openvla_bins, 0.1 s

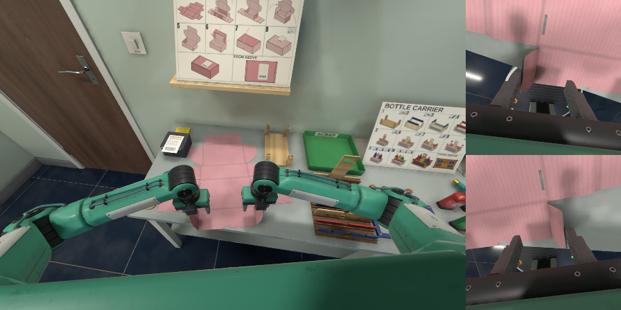R 81 196 667, -6 64 76, 100 -2 9, 64. L -129 208 658, 5 65 76, 100 -9 1, 65. Base. Head -4 50. Camera 1439, 0 -64 -77

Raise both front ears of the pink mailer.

122 128 129 128 120 134 131 134 128 129 129 135 121 129 128 128 128 128 128
